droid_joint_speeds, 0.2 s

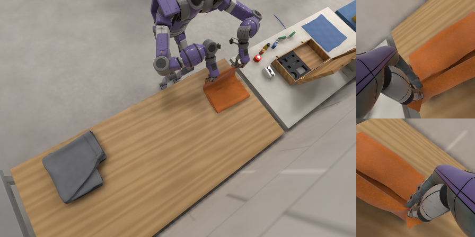R joints 101 35 -66 124 46 -102 75, 492 -69 936, -2 0 -100, 100 -2 -2, 0, tips 15 37 125, 24 49 125, 4 50 125, -13 47 122. L joints 93 51 -56 127 50 -94 62, 497 157 936, -2 0 -100, -100 2 2, 0, tips 14 -36 125, 20 -52 125, 3 -51 125, -13 -47 121. Torso joints 364. Base. Camera 836 -665 1868, -21 26 -94, 51 85 12

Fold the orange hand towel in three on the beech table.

[0.15, -0.13, 0.06, -0.62, 0.18, 0.19, -0.38, 1.00, 0.000, 0.000, 0.000, 0.000, 0.000, 0.000, 0.000, 0.000, 0.000, 0.000, 0.000, 0.000, 0.20, -0.28, 0.00, -0.62, 0.09, 0.05, -0.34, 1.00, 0.000, 0.000, 0.000, 0.000, 0.000, 0.000, 0.000, 0.000, 0.000, 0.000, 0.000, 0.000, -0.007, 0.000, 0.000, 0.00]
